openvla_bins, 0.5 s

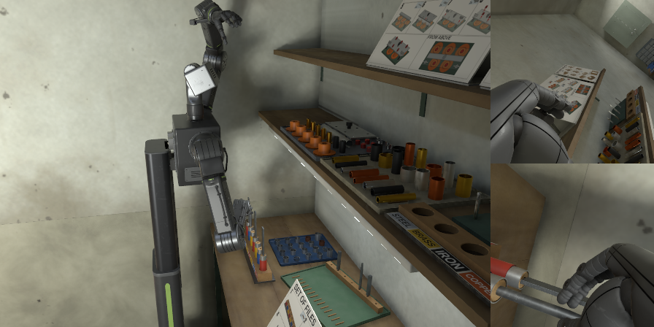R 16 229 1919, 60 31 73, -70 -23 67, 11, tips 7 25 104, 19 46 104, 7 51 105, -9 36 48, -18 35 43. L -56 -455 1448, 41 89 -18, -33 33 88, 81, tips 13 10 103, 18 -89 104, 3 -90 105, -11 -90 102, -24 -88 86. Base. Camera 1816, -2 -95 -32

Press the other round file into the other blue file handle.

158 102 64 145 174 151 104 130 125 129 128 134 129 127 132 129 128 127 132 128 127 130 128 128 128 128 128 128 255 128 128 128 128 128 128 128 128 128 128 128 128 128 128 128 128 128 128
